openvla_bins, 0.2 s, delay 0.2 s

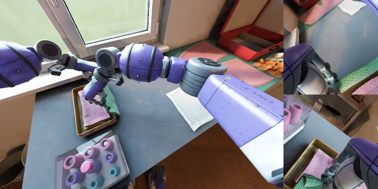R -192 40 445, 1 57 82, -89 38 -26, 0, tips 14 35 125, 25 46 124, 6 50 126, -10 43 55. L -245 -74 526, 0 57 82, -89 37 -26, 0, tips 17 -30 123, 25 -45 124, 6 -44 123, -10 -43 56. Base. Head 0 55. Camera 494, 0 -57 -82

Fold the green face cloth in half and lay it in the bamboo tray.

116 136 129 128 128 128 0 128 128 128 128 128 128 128 128 128 128 128 128 116 137 129 128 128 128 0 128 128 128 128 128 128 128 128 128 128 128 128 128 128 128 128 128
